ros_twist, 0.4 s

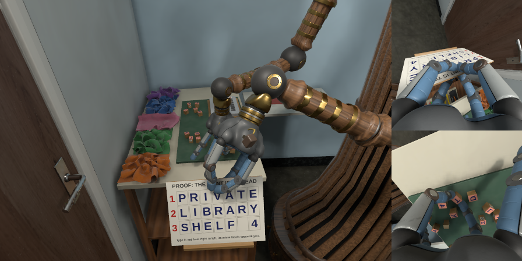R 559 -6 823, 1 0 -100, 52 -85 0, 19, tips 0 -19 179, 146 0 158, 0 20 179, -146 0 158. L 587 403 1028, 48 43 -76, 58 49 65, 4, tips 0 12 175, 11 0 175, 0 -12 176, -11 -1 176. Base. Camera 575 835 1484, 9 -83 -55, -100 -6 -8

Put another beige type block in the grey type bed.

right_twist: {linear: {x: -0.001, y: -0.001, z: 0.043}, angular: {x: 0.00, y: 0.00, z: 0.00}}
right_gripper: {position: 0.004}
right_thumb: {thumb_x: 0.000, thumb_y: 0.004, thumb_z: -0.003}
right_index: {index_x: -0.009, index_y: 0.000, index_z: 0.007}
right_middle: {middle_x: 0.000, middle_y: -0.003, middle_z: -0.001}
right_ring: {ring_x: 0.017, ring_y: 0.000, ring_z: 0.013}
left_twist: {linear: {x: 0.000, y: 0.000, z: 0.000}, angular: {x: 0.00, y: 0.00, z: 0.00}}
left_gripper: {position: 0.000}
left_thumb: {thumb_x: 0.000, thumb_y: 0.000, thumb_z: 0.000}
left_index: {index_x: 0.000, index_y: 0.000, index_z: 0.000}
left_middle: {middle_x: 0.000, middle_y: 0.000, middle_z: 0.000}
left_ring: {ring_x: 0.000, ring_y: 0.000, ring_z: 0.000}
cmd_vel: {linear: {x: 0.000, y: 0.000}, angular: {z: 0.000}}
